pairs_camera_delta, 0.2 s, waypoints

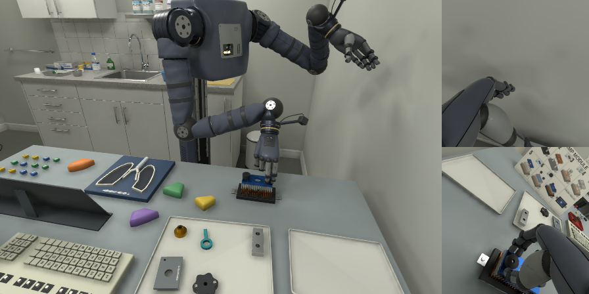R 161 95 790, 0 89 46, -21 45 -87, 27, tips 15 25 124, 24 68 125, 6 67 125, -10 43 56, -22 42 51. L 464 -283 791, 13 93 -34, -95 2 -32, 96, tips 15 12 123, 21 -106 124, 4 -106 125, -13 -107 122, -28 -104 102. Base. Camera 535, 0 -89 -46

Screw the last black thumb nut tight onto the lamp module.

R: position x=-2 y=-1 z=+0 rotation rx=+0.0 ry=-23.9 rz=-12.5 grip=+2 thumb thumb_x=+0 thumb_y=-1 thumb_z=+0 index index_x=+0 index_y=+1 index_z=+0 middle middle_x=+0 middle_y=+2 middle_z=+0 ring ring_x=+0 ring_y=-2 ring_z=+6 little little_x=+0 little_y=-1 little_z=+3 | L: position x=-2 y=+0 z=-1 rotation rx=+0.0 ry=+0.0 rz=-0.1 | base forward=+0 left=+0 turn_left=+0.0
